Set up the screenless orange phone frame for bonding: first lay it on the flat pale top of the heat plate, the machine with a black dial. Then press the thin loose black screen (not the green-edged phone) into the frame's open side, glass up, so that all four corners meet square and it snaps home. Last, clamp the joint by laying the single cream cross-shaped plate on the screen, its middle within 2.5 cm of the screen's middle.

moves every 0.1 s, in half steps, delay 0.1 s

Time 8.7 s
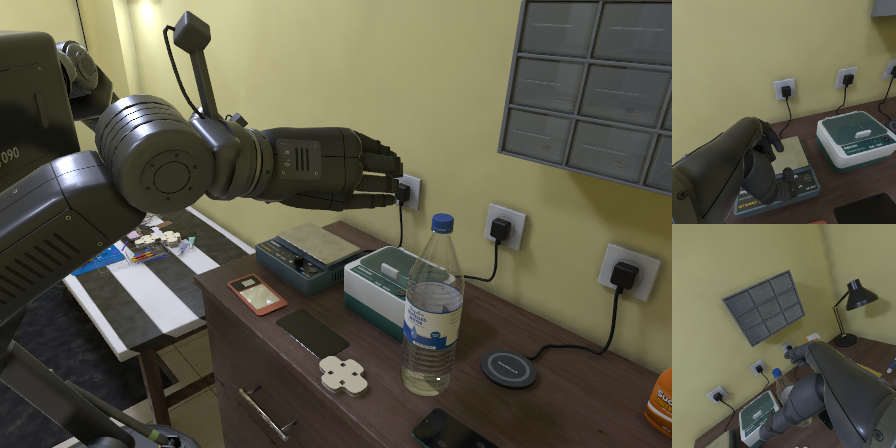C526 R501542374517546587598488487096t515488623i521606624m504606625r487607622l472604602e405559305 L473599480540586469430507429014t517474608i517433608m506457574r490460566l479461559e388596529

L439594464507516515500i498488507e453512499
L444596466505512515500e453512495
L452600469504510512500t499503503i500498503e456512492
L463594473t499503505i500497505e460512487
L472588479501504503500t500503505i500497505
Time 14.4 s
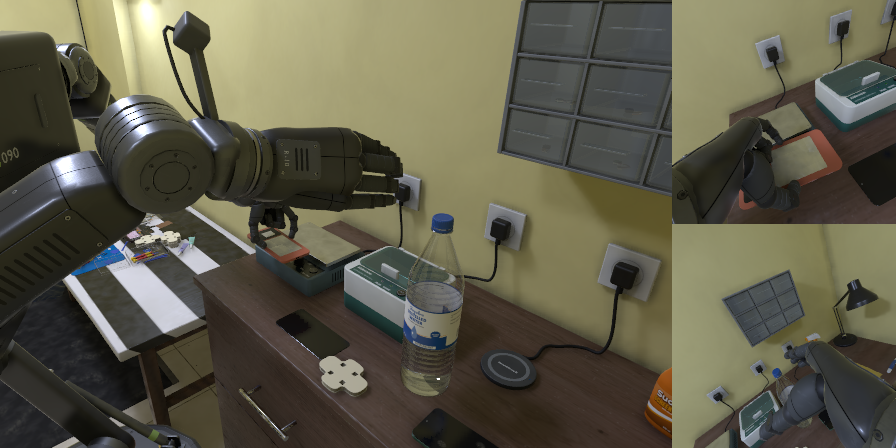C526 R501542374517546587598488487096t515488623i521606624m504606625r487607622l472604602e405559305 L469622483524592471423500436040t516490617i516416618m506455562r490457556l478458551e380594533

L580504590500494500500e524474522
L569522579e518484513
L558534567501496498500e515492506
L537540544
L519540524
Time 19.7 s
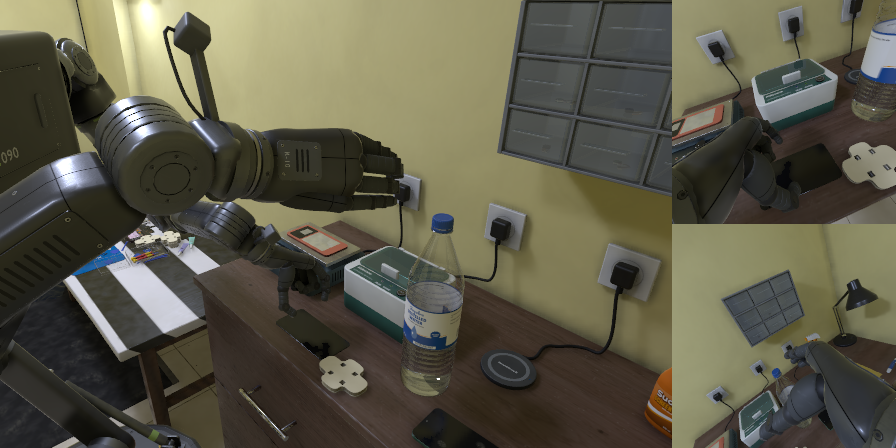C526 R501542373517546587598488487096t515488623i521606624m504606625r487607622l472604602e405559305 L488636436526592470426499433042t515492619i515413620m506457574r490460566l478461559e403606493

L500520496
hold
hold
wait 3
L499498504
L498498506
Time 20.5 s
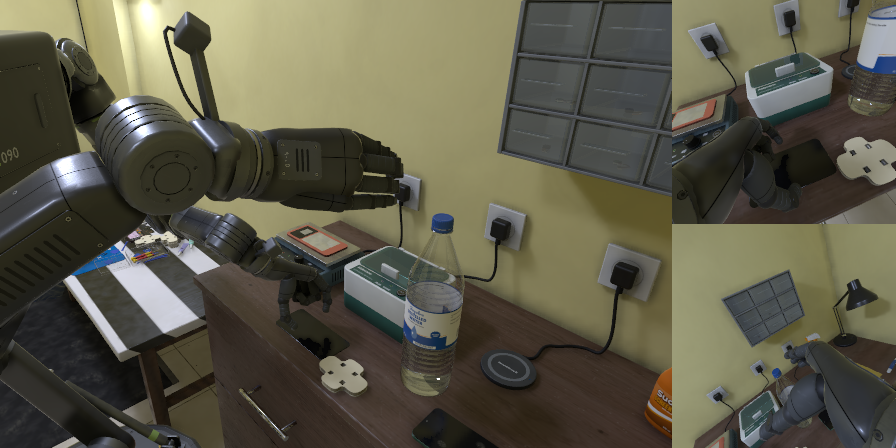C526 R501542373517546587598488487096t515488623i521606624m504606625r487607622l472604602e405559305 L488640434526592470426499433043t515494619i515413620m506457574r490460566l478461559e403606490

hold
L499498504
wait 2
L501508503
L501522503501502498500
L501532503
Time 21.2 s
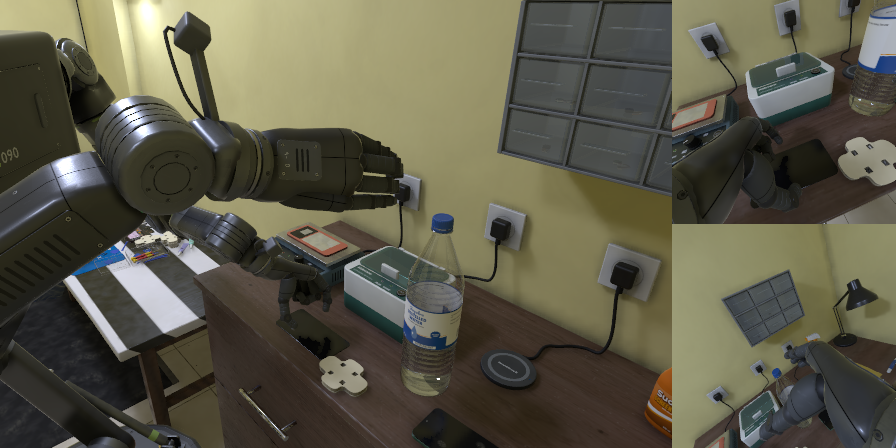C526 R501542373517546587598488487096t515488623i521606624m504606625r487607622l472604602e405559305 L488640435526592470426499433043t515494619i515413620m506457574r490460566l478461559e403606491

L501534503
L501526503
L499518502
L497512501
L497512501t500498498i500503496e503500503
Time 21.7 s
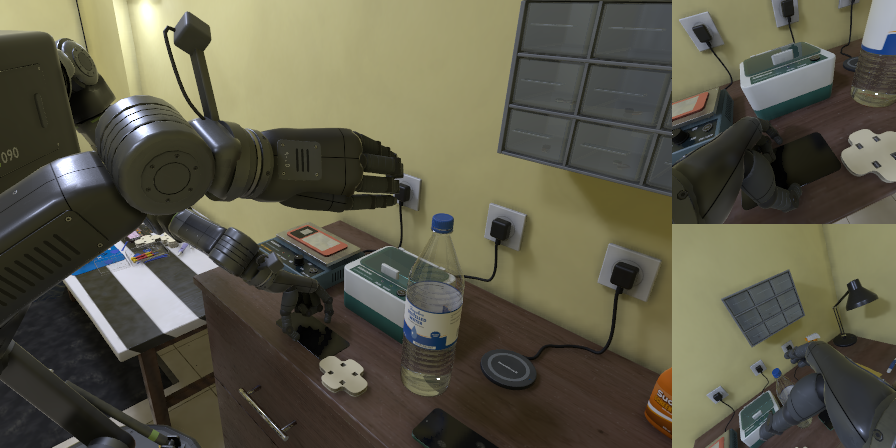C526 R501542373517546587598488487096t515488623i521606624m504606625r487607622l472604602e405559305 L489648435527592470425500434043t515494619i515413620m506457574r490460566l478461559e401607490

L499510502t500496498i501502500
L499512504t500493499i501506500m500500498r500500499l501500499
Lt499487498i501510499m500500497r500500497l501500497
Lt500486498i501513498m500500497
Lm500500497r500500497
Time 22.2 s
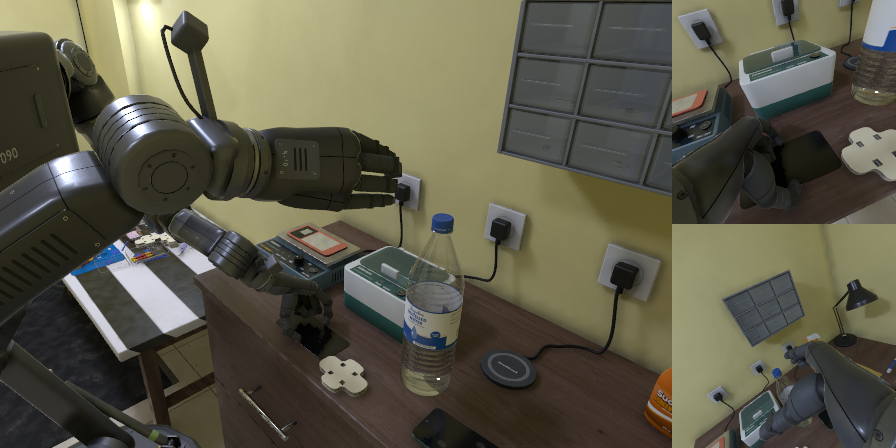C526 R500542373517546587598488487096t515488623i521606624m504606625r487607622l472604602e405559305 L488649435527591470425500434038t517490618i515416619m506457572r490460564l479461557e402607491

Li501514498m500500497r500500497l501500498
L499508502m500500497l501499498
Lm500500497r500500497l500499498
Li501513498m500500497r500500497l500500498
L499506502
L499498502m500500497r500499497l500499498
L499488502
L499478502
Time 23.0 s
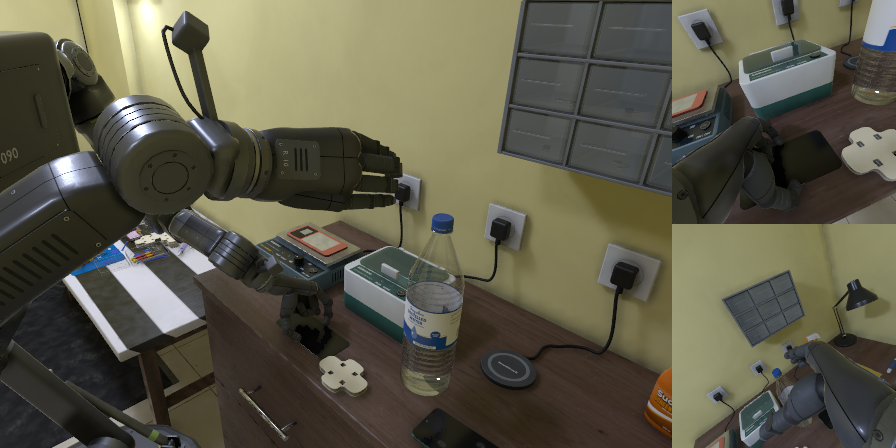C526 R501542373517546587598488487096t515488623i521606624m504606625r487607622l472604602e405559305 L489649435527592470425500434038t517490617i516417618m506456566r490460558l479460553e402607491

L499466502m500499498r500499499l500499499
L497458501
L497454501
L499468502r499499499
L499486502
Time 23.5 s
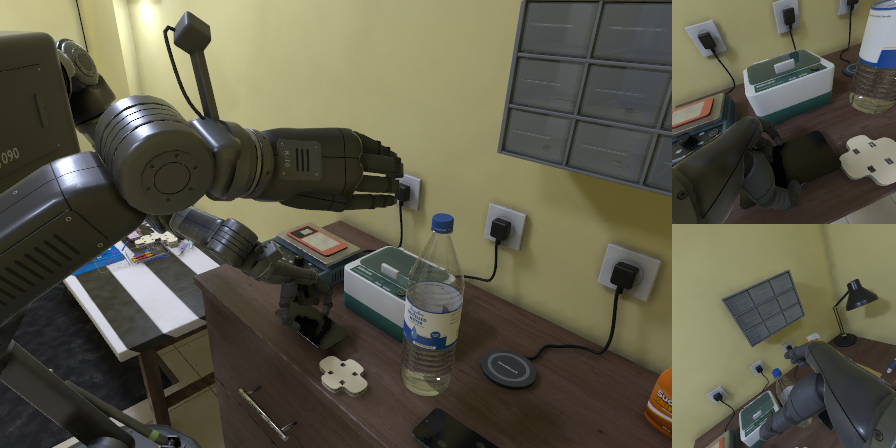C526 R501542373517546587598488487096t515488623i521606624m504606625r487607622l472604602e405559305 L488641435527592470425500434039t516490617i515417619m506455563r490458557l478458551e403606491

hold
hold
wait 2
L497482503
L495464507
L488442521e505494521
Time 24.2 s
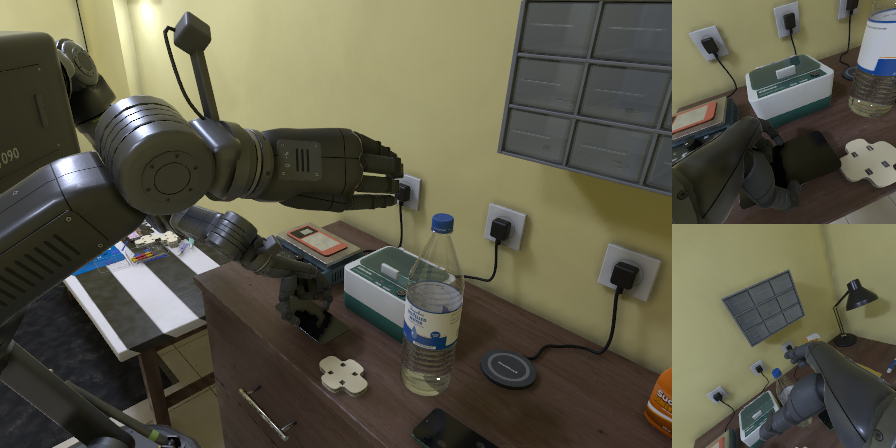C526 R501542373517546587598488487096t515488623i521606624m504606625r487607622l472604602e405559305 L488638435527592470425500434039t516490617i515417619m506455563r490458556l478458551e403606491

L476434540e499494538
L462436567e483494562
L454450589e466494579
L453466608e452490593
L459480615497500501500e447482600
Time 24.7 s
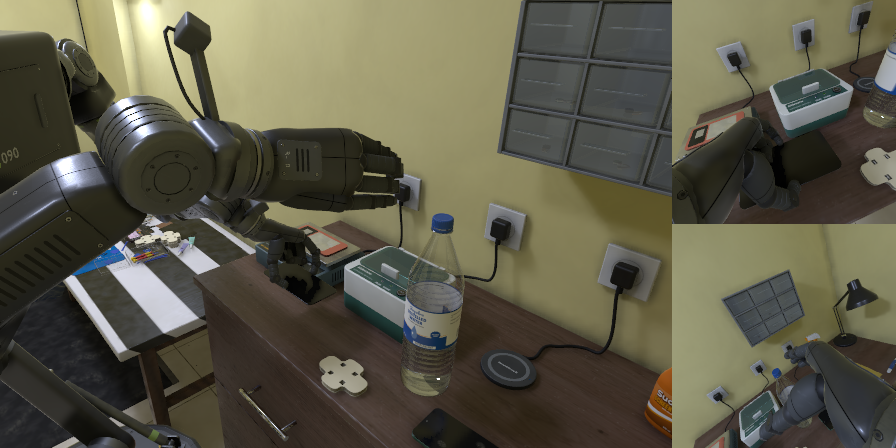C526 R501542374517546587598488487096t515488623i521606624m504606625r487607622l472604602e405559305 L481625449527592470425500434039t516490617i515417619m506455563r490458556l478458551e400605502

L471490622e446474604
L486494623e450464599
L505496624e459456591
L518498622498498499500e469450582
L533502617e480452570
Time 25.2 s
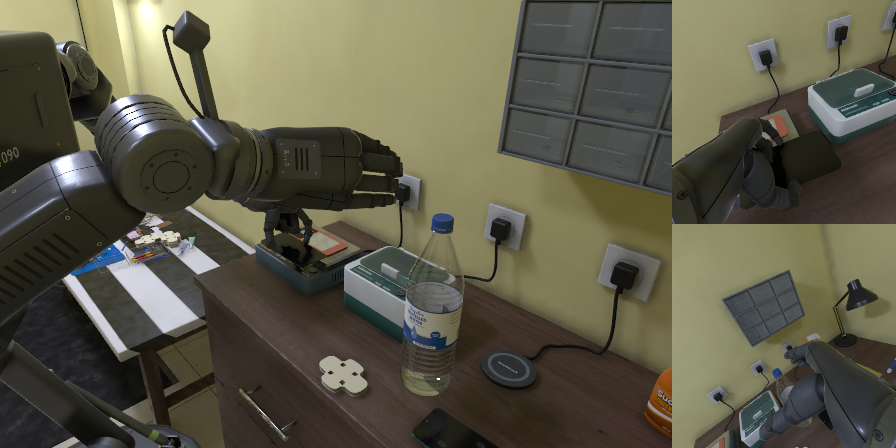C526 R501542374517546587598488487096t515488623i521606624m504606625r487607622l472604602e405559305 L477623478527591469425499434039t516490617i515417619m506455563r490458556l478458551e388598526

L541506612e490456556
L544512598
L541518579
L530522550
L517520528
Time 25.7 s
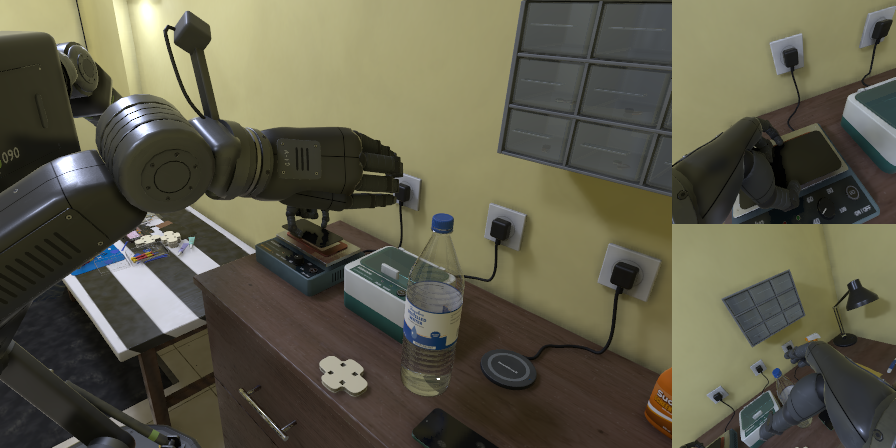C526 R501542374517546587598488487096t515488623i521606624m504606625r487607622l472604602e405559305 L487627503527591468426499433039t516490617i515417618m506455563r490458556l478458551e386588539

L505514510
hold
hold
hold
hold
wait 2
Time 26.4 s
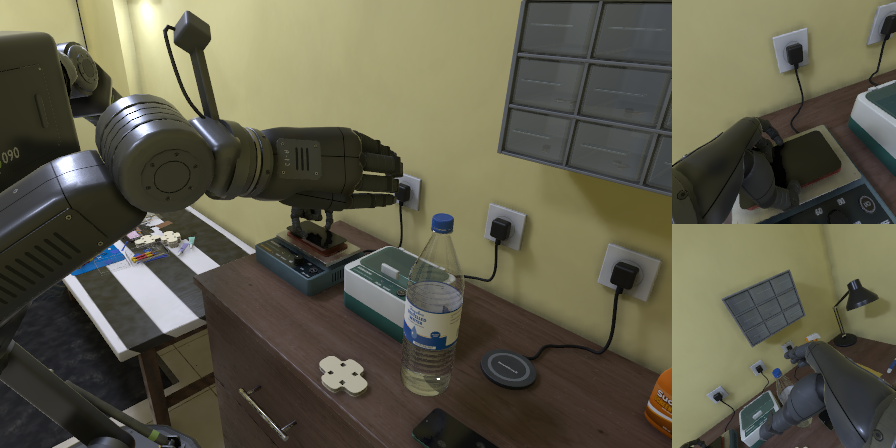C526 R501542374517546587598488487096t515488623i521606624m504606625r487607622l472604602e405559305 L488629504527591468426499433039t516490617i515417618m506455563r490458556l478458551e385589538

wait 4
L500498496
hold
hold
hold
L500504500
L500510500
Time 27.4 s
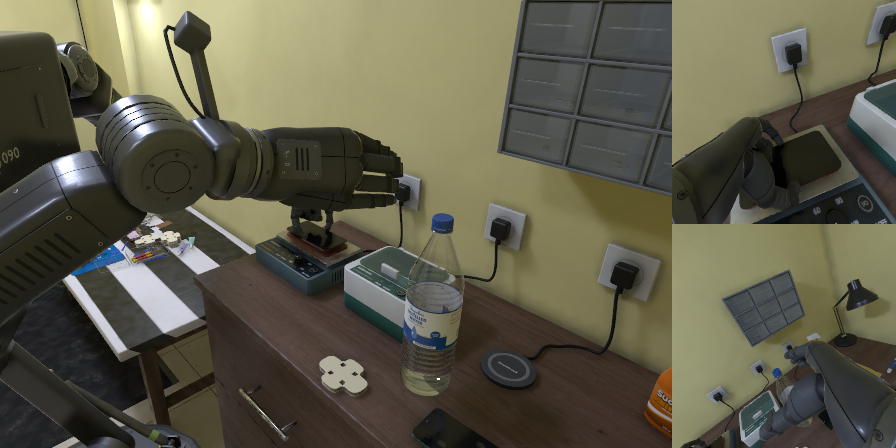C526 R501542374517546587598488487096t515488623i521606624m504606625r487607622l472604602e405559305 L488629504527591468426499433039t516490617i515417618m506455563r490458556l478458551e386589538

L500512500
L499510502t501489499i500510499r500499500
Lt500496500i500503500r500499500
L498502499t500501501i500500501r500501500
L498500499t500502503i501499503r500501500
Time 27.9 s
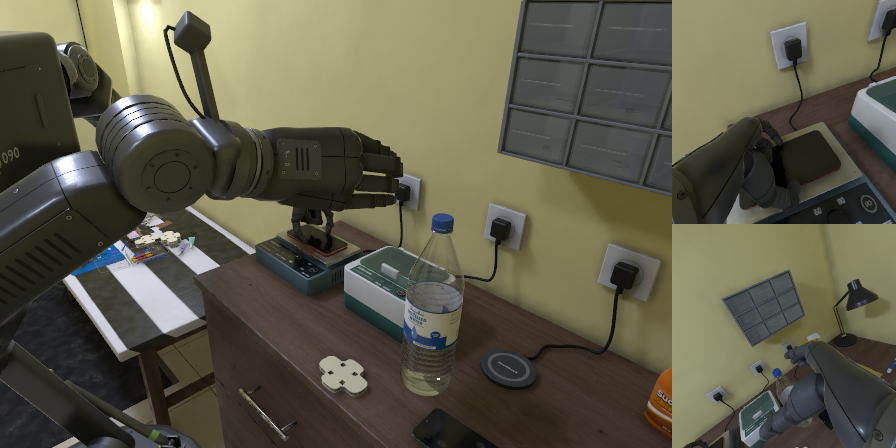C526 R501542374517546587598488487096t515488623i521606624m504606625r487607622l472604602e405559305 L489631504527591468426499433039t516490617i515416619m506455563r490457556l478458551e385590537

L498502499
L498504499
L498508499i500499500
L498510499
L498512499i499499500
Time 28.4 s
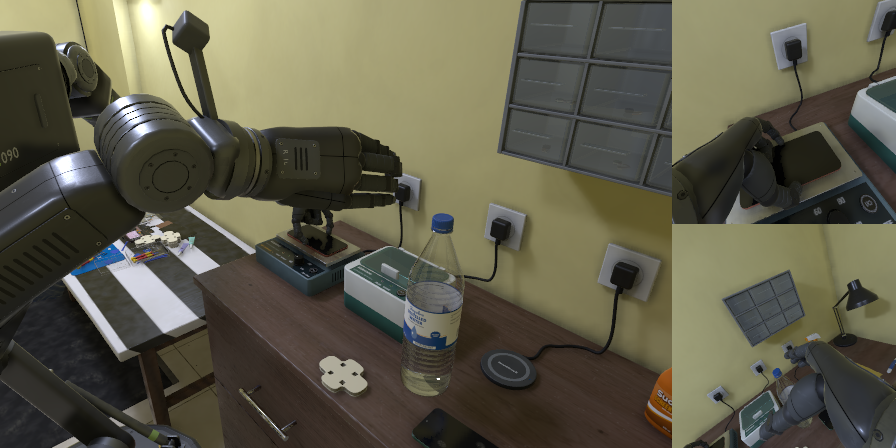C526 R500542374517546587598488487096t515488623i521606624m504606625r487607622l472604602e405559305 L488632504528591469426500433041t517492620i516416621m506455563r490458556l478458551e385590537

Lt498500500
hold
L498508499t499500500
L498502499i499498501
L498498499t499500499
L498492499
L500482500t500500499
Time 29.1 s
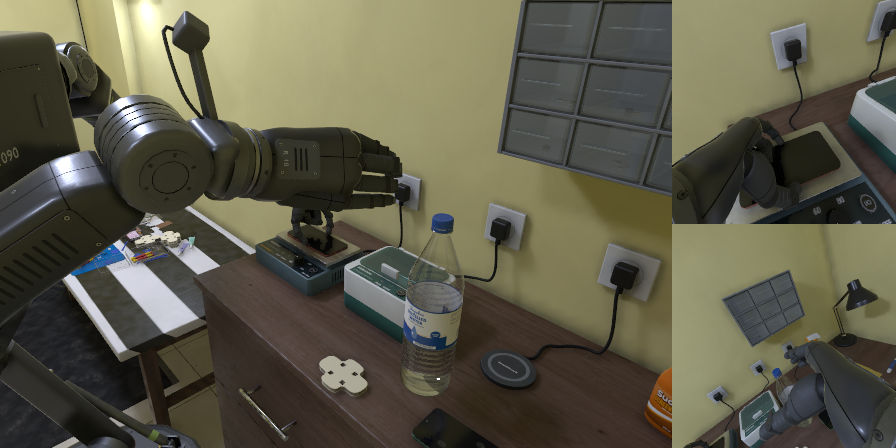C526 R501542374517546587598488487096t515488623i521606624m504606625r487607622l472604602e405559305 L488631503528591469426500433041t516492620i515415621m506455563r490458556l478458551e385590537

L500470500500500500500t501500500
L500466500t500501501m500501504r500500503l501502502
L497470501m500501507r500501504l501502503
L497482501t499502500i500499499m500501509r500501507l501502506
Ll500501505
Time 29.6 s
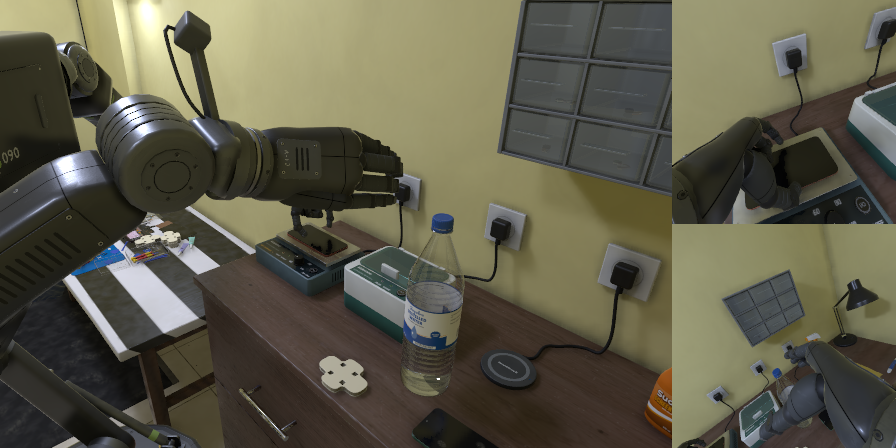C526 R501542374517546587598488487096t515488623i521606624m504606625r487607622l472604602e405559305 L488626503527591469426499433042t515492620i515414622m506456566r490459558l479460553e386588538

Lt500501500m500500504r500501504l500501503
Lm500500502r500500502l500500502
Lm500500502r500500502l500500502
Lr500500502
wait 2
L497488490t500496494i500504494e506494502
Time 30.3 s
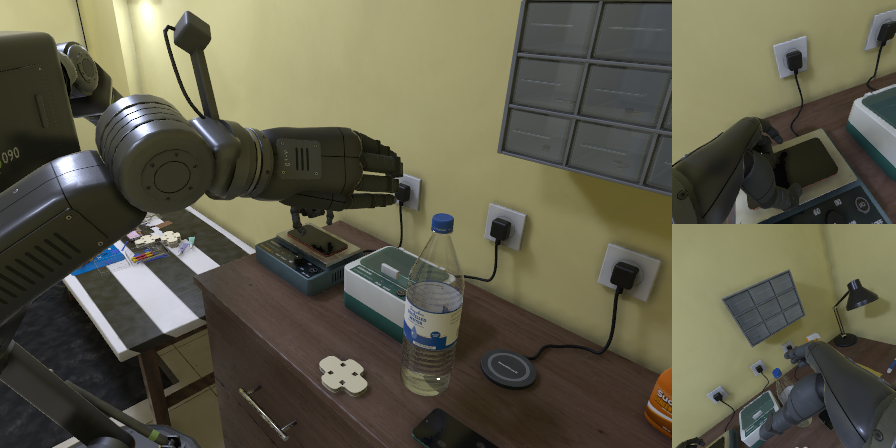C526 R501542374517546587598488487096t515488623i521606624m504606625r487607622l472604602e405559305 L488625504527591469426499433044t515494620i515413621m506457574r490460566l478461559e386588539

L492478476t500495498i500503500l501500500
L487476448500504500500t500492499i501507500m500500498r500500498l501500499
L480484422500510500500t500499497i500501497m500499500r500500501l501500500
L480490400500518500500t500497499i500504498m500500499r500500499
L478498387500524500500t500494498i500507497m500500497r500499498l500499498
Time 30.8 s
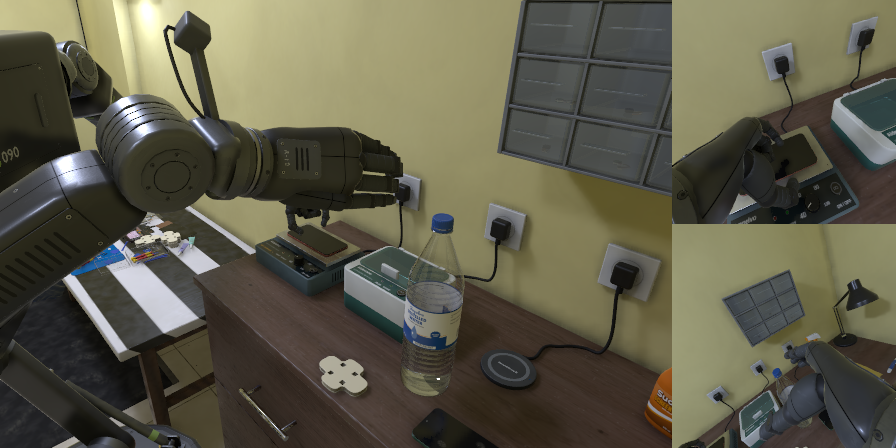C526 R501542374517546587598488487096t515488623i521606624m504606625r487607622l472604602e405559305 L486621492526591468423499436034t515487616i515419617m506456573r490460566l479461559e388589536

L485502381500528500500t500502500i500498500m500500501r500500501l500500501e528526459
L487506380500530500500t500498499i500502499m500500499r500500499l500500499e533524457
L496508379500532500500t500505497i500494498m500500503r500500502l500501502e537522452
L502512381498534499500t500499500i500501499m500500501r499500500l501500500e539520448
L511512380498536499500t500503499i500496499r500500501l500500501e545516444
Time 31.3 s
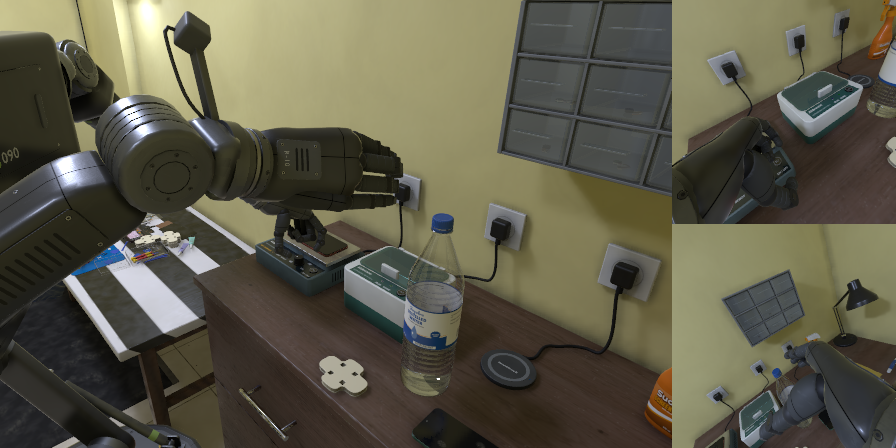C526 R501542374517546587598488487096t515488623i521606624m504606625r487607622l472604602e405559305 L483623463517591463410500457033t515487614i515420615m506457573r490460565l479461559e395596526

L517514382498536499500t500502499e550512442
L527514384498536499500e556506438
L534516387498536499500
L540516387501532498500
L543518390501530498500
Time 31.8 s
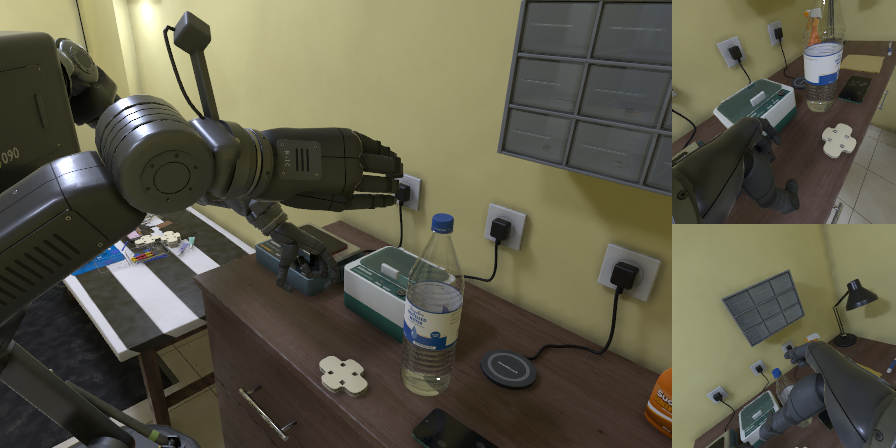C526 R501542374517546587598488487096t515488623i521606624m504606625r487607622l472604602e405559305 L488627435505591458401499485037t515489613i515417615m506457574r490460566l478461560e407598511

L548524394498526499500
L553528400498522499500t500502504i500498504
L548536411498514499500t500503505i500497504
L542540428
L528542455
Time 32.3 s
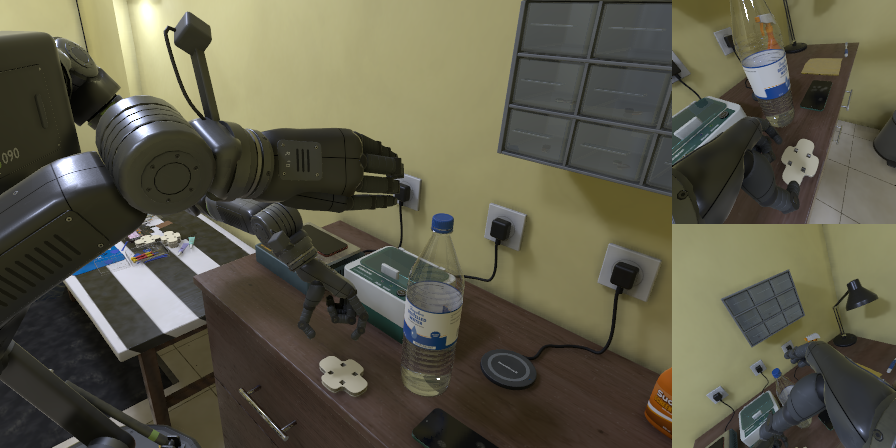C526 R501542373517546587598488487096t515488623i521606624m504606625r487607622l472604602e405559305 L500634410498591458400500504041t515492617i515414618m506457574r490460566l478461560e421595491

L517534478
L506522496
hold
hold
hold
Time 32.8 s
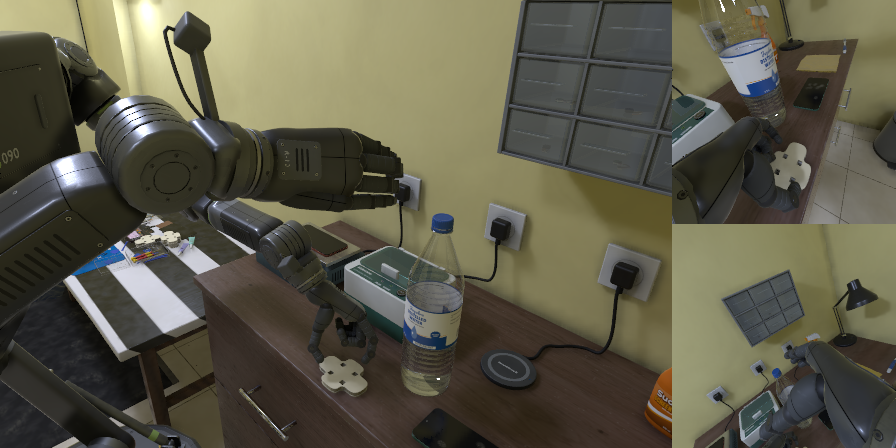C526 R501542374517546587598488487096t515488623i521606624m504606625r487607622l472604602e405559305 L503640405498591458400500504042t515492618i515414619m506457574r490460566l478461560e423594482

hold
hold
hold
L497498503
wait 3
L499508502500502500500
L501520503e504496500
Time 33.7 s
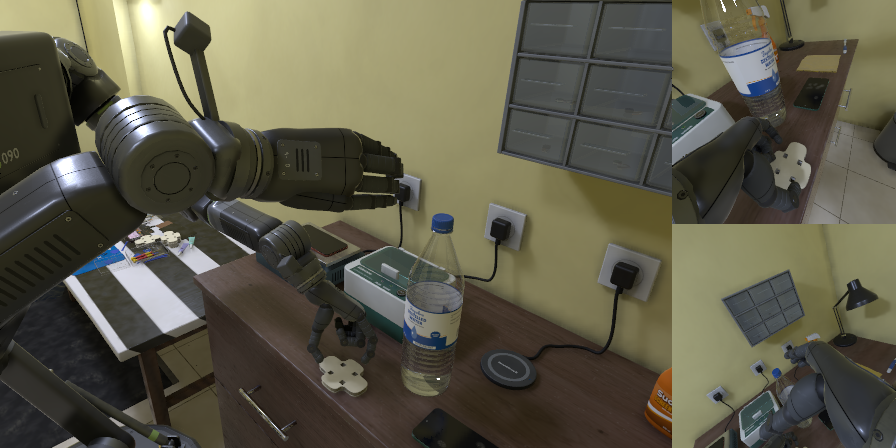C526 R501542373517546587598488487096t515488623i521606624m504606625r487607622l472604602e405559305 L503640405499591458400500503042t515492618i515414619m506457574r490460566l478461560e422595482

L501530503
L501532503
L497526501
L497518501
L497510501
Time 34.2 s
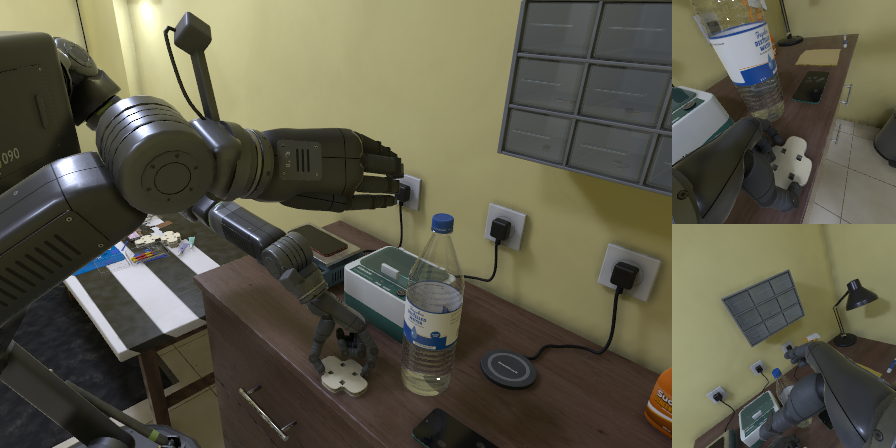C526 R501542373517546587598488487096t515488623i521606624m504606625r487607622l472604602e405559305 L504647405498591458400500504042t515492618i515414619m506457574r490460566l478461560e423595481

L499506502t500498497i500503496
L499506502t500495492i500505493
L499508504t500495492i500505493
Lt500495500i501505501m500500499r500500499l500500499
L497500501t500491503i501511503m500500497r500500497l501500497
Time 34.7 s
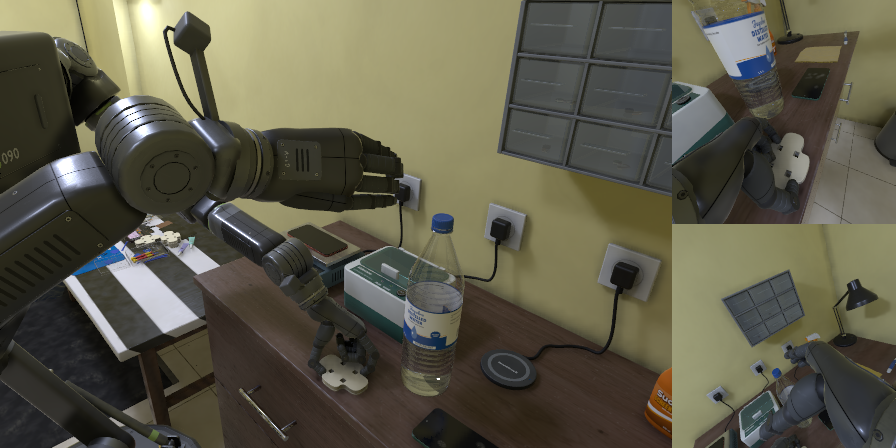C526 R501542373517546587598488487096t515488623i521606624m504606625r487607622l472604602e405559305 L504650405498591458400500504037t516489612i515416613m506457574r490460566l478461560e422595480

Lt501487503i502515502
Lt501486500i501515499m500500497r500500497
Lt501485497i502515496m500500497r500500497l501499497
Lm500500497
L497504501m500500497r500500497
L497502501m500500497r500500497l500500498
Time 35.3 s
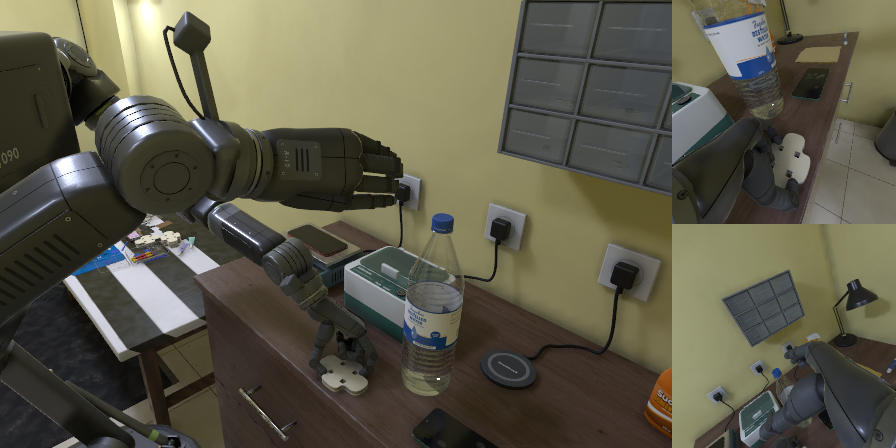C526 R501542373517546587598488487096t515488623i521606624m504606625r487607622l472604602e405559305 L504649405498591458400500504036t516488614i516418616m506456569r490460561l479460555e422595480

L497494501
L497486501m500500497r500499497l500500498
L499474502
L499466504
L499458502m500499498r499499499l500499499
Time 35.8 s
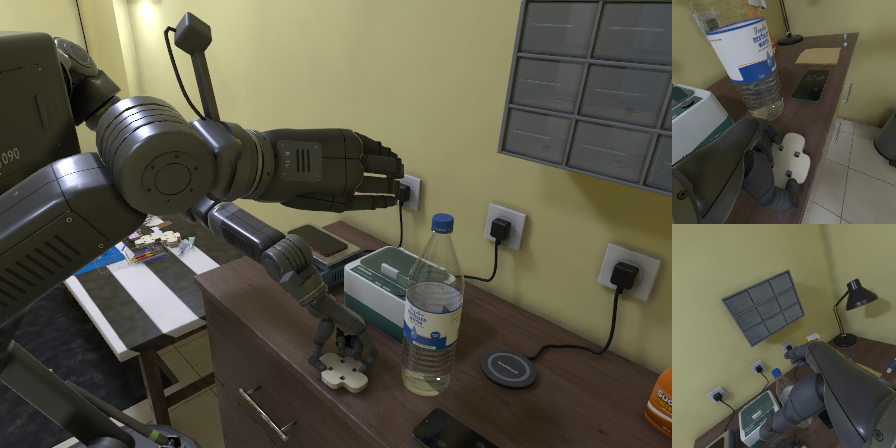C526 R501542373517546587598488487096t515488623i521606624m504606625r487607622l472604602e405559305 L504647405498591458400500504036t515488614i516418615m506456565r490459557l479460552e422595481

L499456502
L499468502
L497484501500502500500t502486498r500499499l500499499
hold
hold
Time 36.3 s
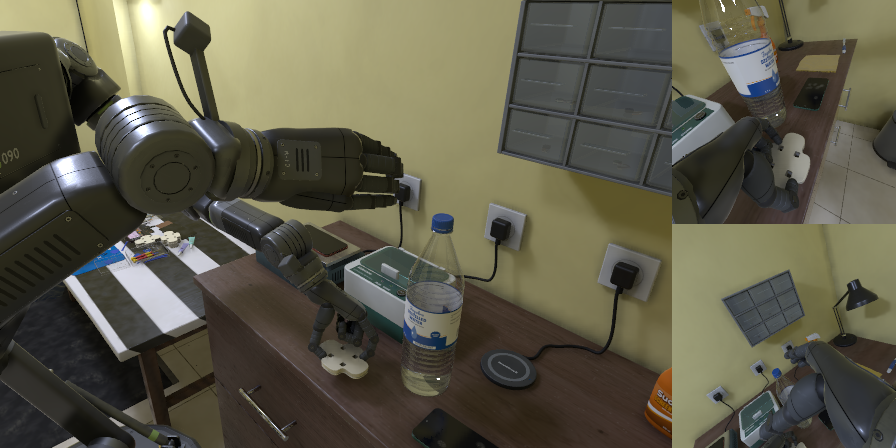C526 R501542373517546587598488487096t515488623i521606624m504606625r487607622l472604602e405559305 L503640405498591458400500505036t516488614i516418615m506455563r490458556l478458551e423594483

hold
L495484507
L490470515
L478458536
L465456559e482506570
L454458583e472506592
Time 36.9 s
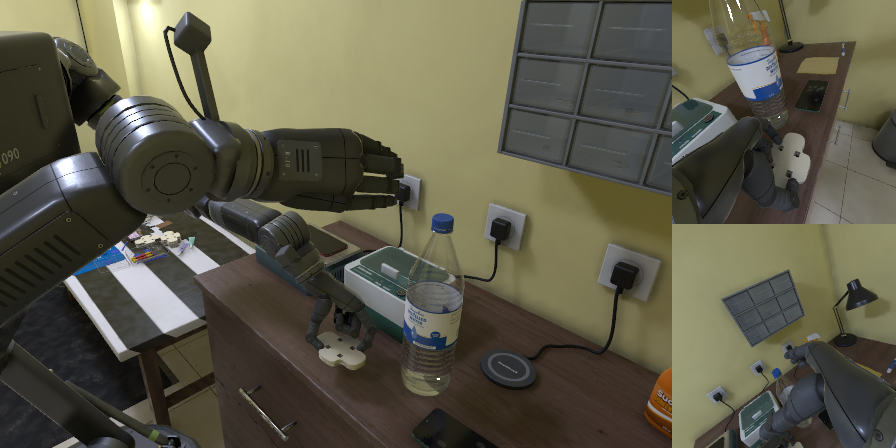C526 R501542373517546587598488487096t515488623i521606624m504606625r487607622l472604602e405559305 L501635409498591458400500505036t516488614i516418615m506455563r490458556l478458551e421595491

L446464597500500500500e462504601
L447470606500500500500e454498605
L450476611e452490606
L455482613501500498500e450482605
L460486617
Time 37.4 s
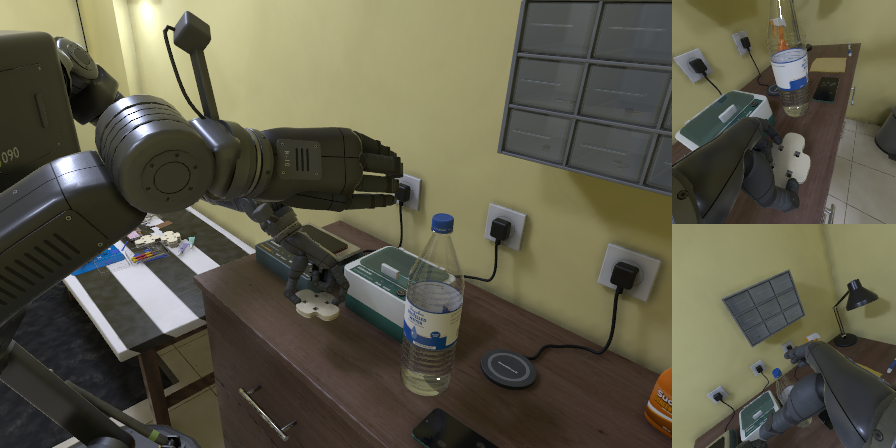C526 R501542374517546587598488487096t515488623i521606624m504606625r487607622l472604602e405559305 L490628431499591458400501505036t516488614i516418615m506455563r490458556l478458551e413595510

L468488618
L476488621500502500500
L484490622
L491492621503500499500
L499494621
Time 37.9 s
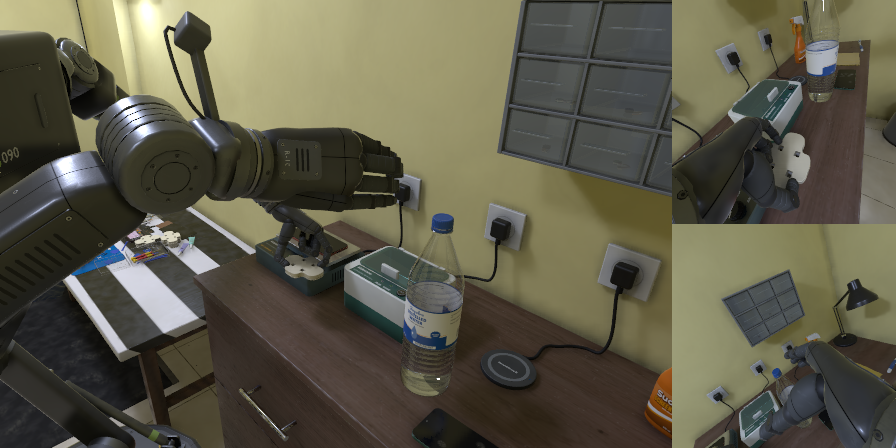C526 R501542374517546587598488487096t515488623i521606624m504606625r487607622l472604602e405559305 L483625459500591459400502505036t516488614i516418615m506455563r490458556l478458551e400586534

L504496619
L512500622
L515506619
L520510610
L521514598501500498500
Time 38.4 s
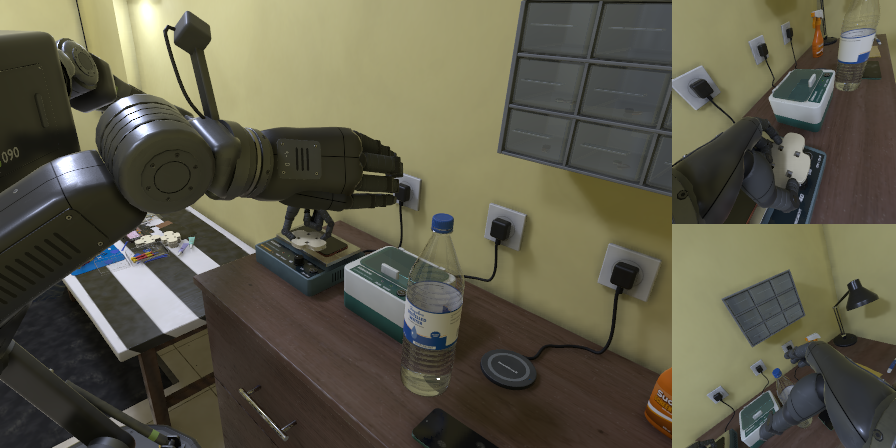C526 R501542374517546587598488487096t515488623i521606624m504606625r487607622l472604602e405559305 L485625488500591460400502505036t516488614i516418615m506455563r490458556l478458551e393572549

L514522570
L509526544
L504522518
L500516504
L499512497
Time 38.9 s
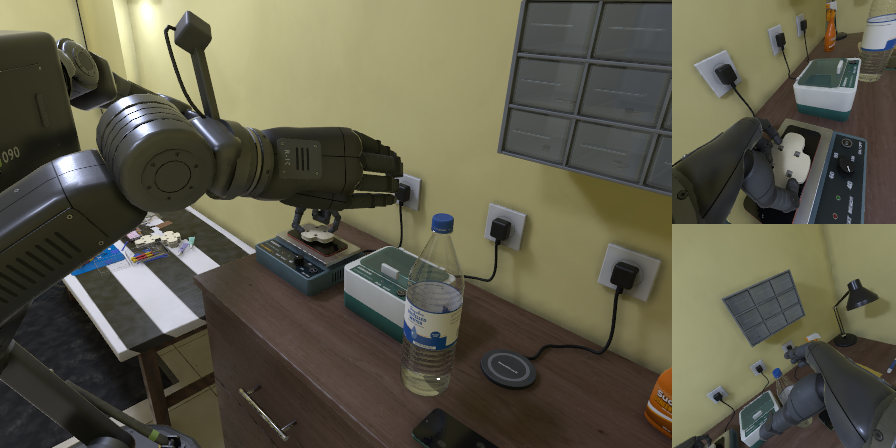C526 R501542374517546587598488487096t515488623i521606624m504606625r487607622l472604602e405559305 L488631504501591460400503505036t516488614i516418615m506455563r490458556l478458551e392570550

L498510499
hold
L498502499
hold
hold
Lt500493500i500508498
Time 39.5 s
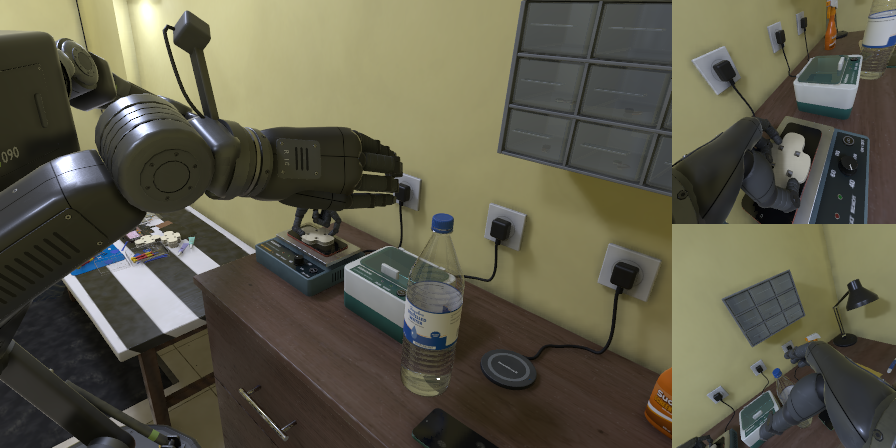C526 R501542374517546587598488487096t515488623i521606624m504606625r487607622l472604602e405559305 L488632504501592460400503505036t517488614i516418615m506455563r490458556l478458551e392570550

L498498499t500500501i500501500
L498496499t500501502i500499502
L496492499t500501503i501499504
L496480499t500501504i500498505
L494466498t500502504i500498505
